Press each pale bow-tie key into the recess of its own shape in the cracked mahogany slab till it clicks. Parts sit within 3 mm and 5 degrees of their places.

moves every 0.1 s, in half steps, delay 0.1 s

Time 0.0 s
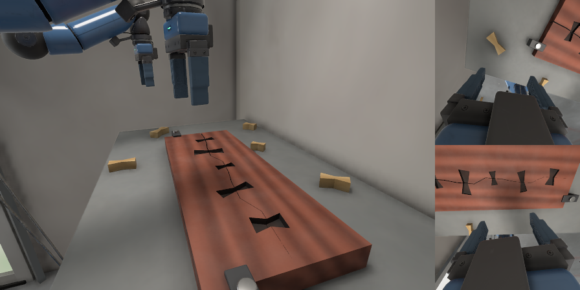C521 R486516352500600500543500410094e422481309 L436516454500600500543500410094e375481408

hold
R500504500 L500504500
R500516500e500518500 L500516500e500516500
R500532500e500536500 L500532500e500534500
R500544500e499544498 L500544500e499544498
R500552500e497542497 L500552500e497542497
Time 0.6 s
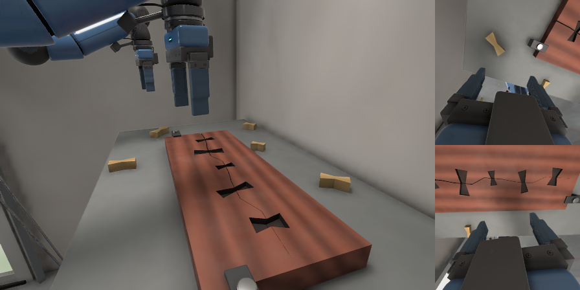C521 R486523352500600500543500410094e422487309 L436523454500600500543500410094e375487408

R500546500e499540498 L500546500e499540498
R499538498e500540500 L499538498e500540500
R499538498e500540500 L499538498e500540500
R499540498e500540500 L499538498e500540500
R500536500e501540502 L500536500e501540502
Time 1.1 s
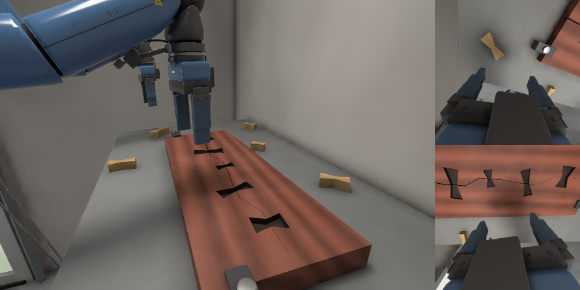C521 R486536351500600500543500410094e422499309 L436536454500600500543500410094e375499408

R500526500e503540503 L500526500e503540503
R500510500 L500512500
hold
hold
hold
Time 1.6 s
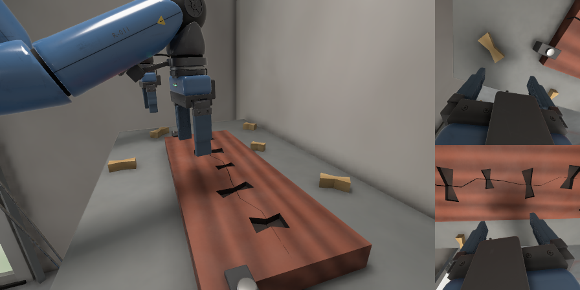C521 R486538351500600500543500410094e422504309 L436539454500600500543500410094e375504408

hold
R487504509500492500500
R474508519500482500500
R461508528500472500500
R452510533500466500500
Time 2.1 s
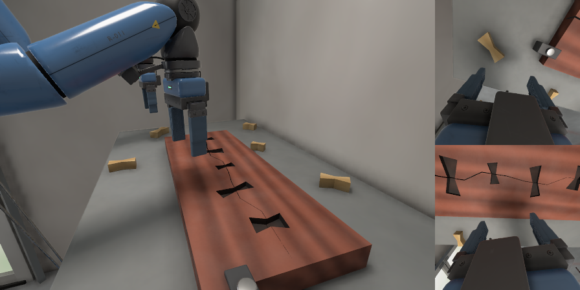C521 R479540356500600500557500418094e419505309 L436539454500600500543500410094e375504408

R449510536500464500500
R447510537500462500500
R447512537500462500500
R449512536501464502500
R448512534501464502500
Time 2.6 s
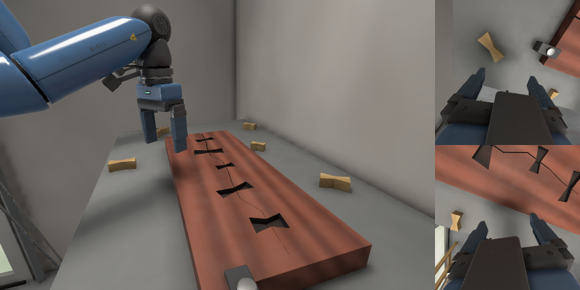C521 R465543366500600500583500443094e413506310 L436539454500600500543500410094e375504408

R448512534500464500500
R449514536500464500500
R449514536501464502500
R449516536501464502500
R450516534500464500500
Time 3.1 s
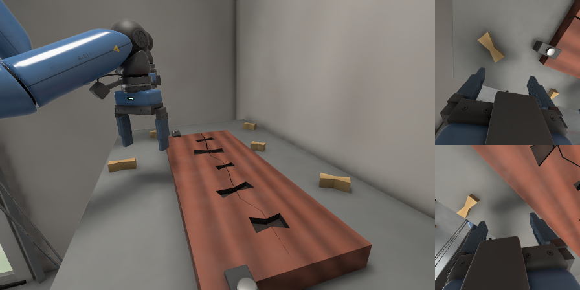C521 R450548376500600500597500476094e409507311 L436539454500600500543500410094e375504408

R450516534500462500500
R449518533500462500500
R450520534501464502500
R450522534501466502500
R453522532500466500500
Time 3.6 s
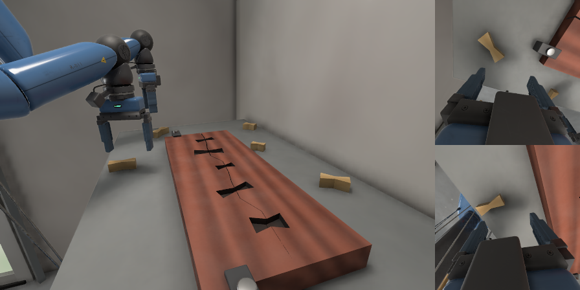C521 R436553386500600500599500511094e405506313 L436539454500600500543500410094e375504408

R461522528500468500500
R471518522501476502500
R478514514501484502500
R488506508500492500500
hold
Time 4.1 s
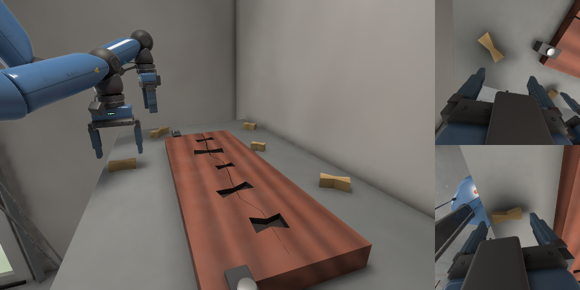C521 R430557390500600500596500528094e404506315 L436539454500600500543500410094e375504408

hold
hold
hold
R502518499
R500534497
R500534497
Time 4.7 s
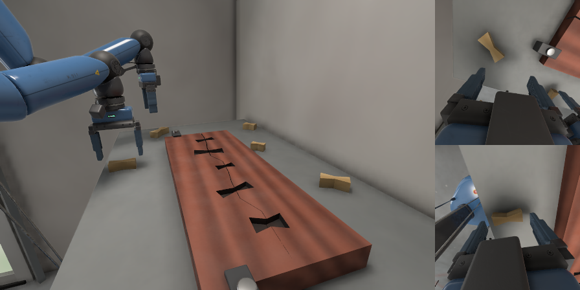C521 R430561390500600500596500528094e404506315 L436539454500600500543500410094e375504408

R500526500
R500514500
hold
hold
R500498500502500499460
R500498500500500500460
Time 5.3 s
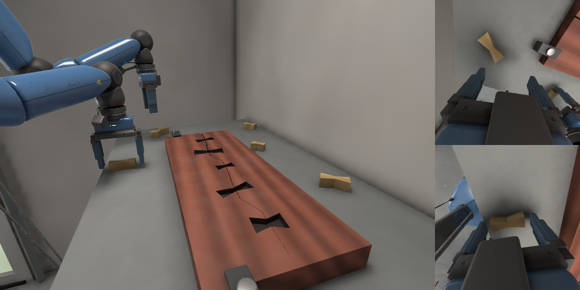C521 R431564390500600500596500528094e404506315 L436539454500600500543500410094e375504408

R500500500500500500460
R500500500500500500460
R500500500500500500460
R500500500500500500490
R500496500500500500490
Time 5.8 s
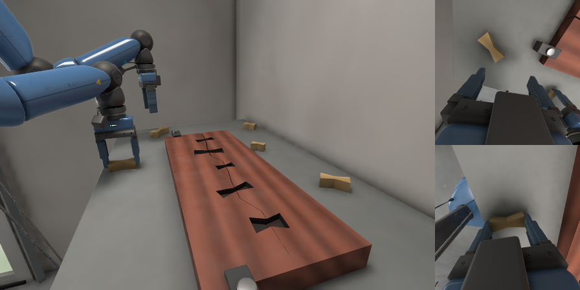C521 R431564390500600500596500528069e404506315 L436539454500600500543500410094e375504408

R500476500500500500490
R502454499
R515442490500496500500
R533436477500494500500
R560446462500494500500
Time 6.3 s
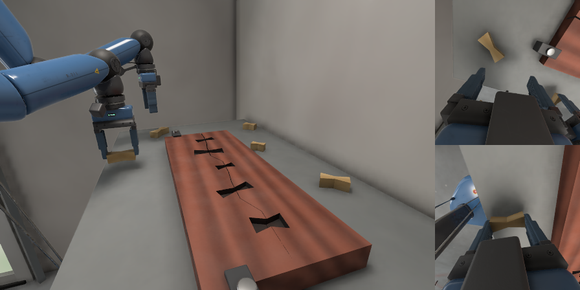C521 R433554389500600500596500530069e405506314 L436539454500600500543500410094e375504408

R578462450498494501500
R587476445498494501500
R591486444499494498500
R593494442499492498500
R591496441499492498500
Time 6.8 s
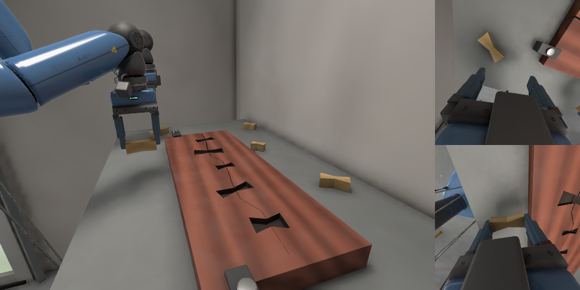C521 R456546374499600500594501535069e411506311 L436539454500600500543500410094e375504408

R590498442499494498500
R591500444499494498500
R593500442500492500500
R593500442502492499500
R591502444500494497500
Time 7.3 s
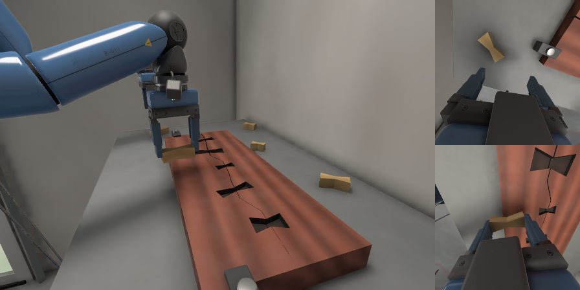C521 R484546356499600501590501543069e421504310 L436539454500600500543500410094e375504408

R588502443499494498500
R578500450499494498500
R567502459499496498500
R549504469499496498500
R533504480
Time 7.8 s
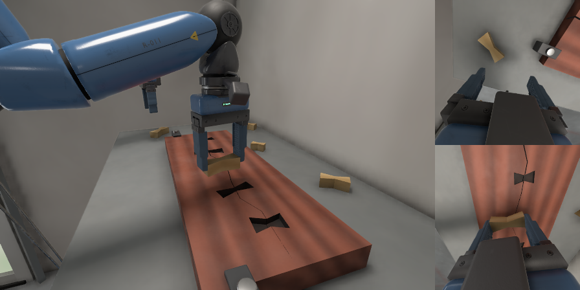C521 R503546344500600500588500547069e433500309 L436539454500600500543500410094e375504408

R516506491
R503510497
hold
hold
R500500500
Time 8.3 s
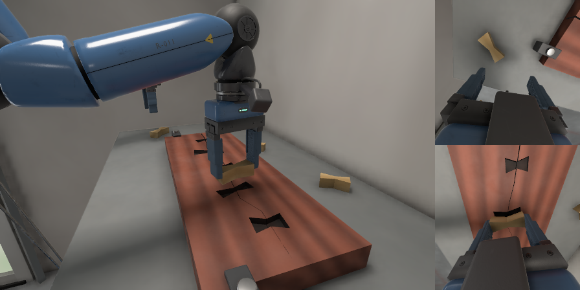C521 R506548342500600500588500547069e434499309 L436539454500600500543500410094e375504408

hold
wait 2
R500514500
R502528499
R500526497
R499520498
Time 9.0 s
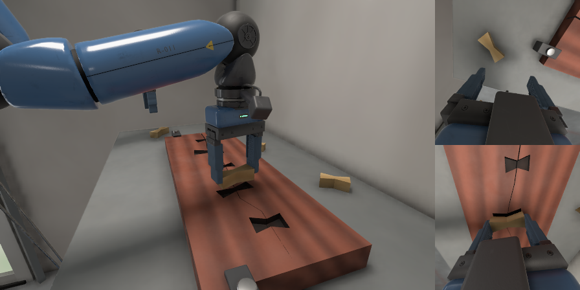C521 R506553342500600500588500547069e434499309 L436539454500600500543500410094e375504408

R500516500
R500514500
hold
hold
hold
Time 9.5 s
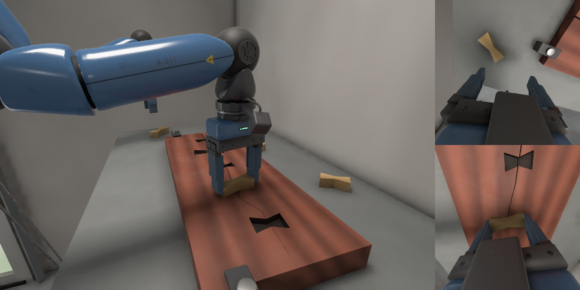C521 R506556342500600500588500547069e434499309 L436539454500600500543500410094e375504408

R500506500
R500512500
R500516500
R500516500
R500516500
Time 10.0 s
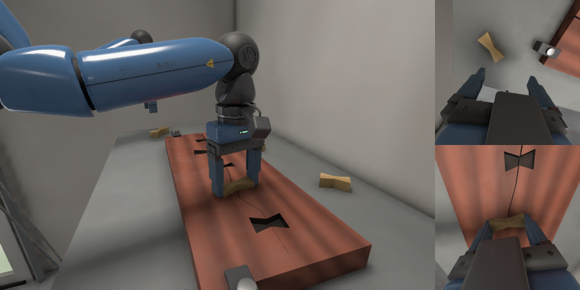C521 R506557342500600500588500547069e434499309 L436539454500600500543500410094e375503408

hold
hold
R500508500
R500500500
R500498500
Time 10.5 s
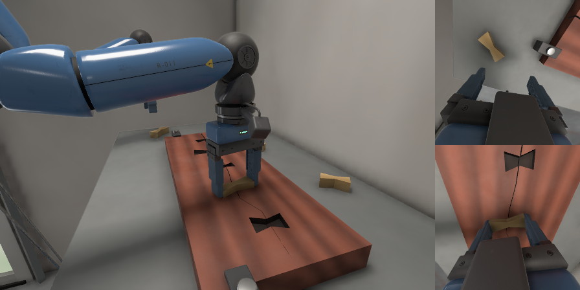C521 R506557342500600500588500547069e434499309 L436539454500600500543500410094e375504408

hold
hold
R500498500500500500511
hold
hold
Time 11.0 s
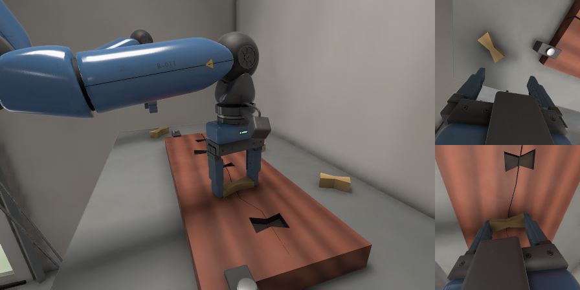C521 R506557342500600500588500547069e434499309 L436539454500600500543500410094e375504408

hold
hold
hold
R500496500 L500500500500502500500
R500478500 L501504507500508500500
R500458497 L502510514500516500500
